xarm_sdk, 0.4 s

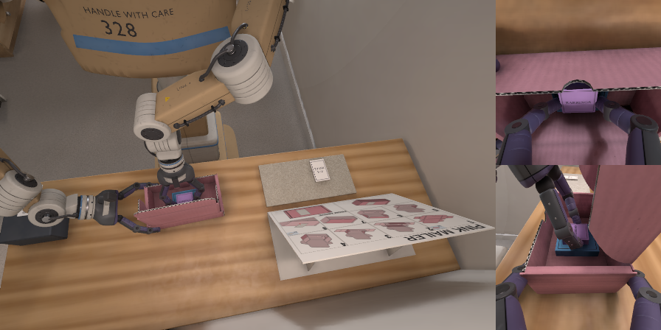R 426 -84 40, 0 85 -53, 100 0 1, 110, tips 0 -64 147, 0 63 148. L 421 2 38, 41 2 -91, -5 100 0, 42, tips 0 30 146, 0 -29 146. Base. Camera 618 104 754, -37 13 -92, 16 98 7
right.set_servo_cartesian([425.8, -83.5, 40.5, 178.6, -58.1, 91.4])
right.set_gripper_position(744)
right.move_thumb(0.0, -63.8, 147.0)
right.move_index(0.0, 63.2, 148.0)
left.set_servo_cartesian([420.8, 2.5, 37.7, 179.9, 24.1, -177.1])
left.set_gripper_position(285)
left.move_thumb(0.0, 29.8, 145.8)
left.move_index(0.0, -29.1, 146.4)
base.move(0.0, 0.0, 0.0)

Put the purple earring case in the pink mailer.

right.set_servo_cartesian([425.3, -84.6, 38.6, 179.5, -57.9, 90.6])
right.set_gripper_position(645)
right.move_thumb(0.0, -43.6, 150.1)
right.move_index(0.0, 28.6, 150.8)
left.set_servo_cartesian([420.8, 2.6, 37.7, 179.9, 24.1, -177.1])
left.set_gripper_position(348)
left.move_thumb(0.0, 42.9, 149.4)
left.move_index(0.0, -40.1, 150.0)
base.move(0.0, -0.2, 0.0)
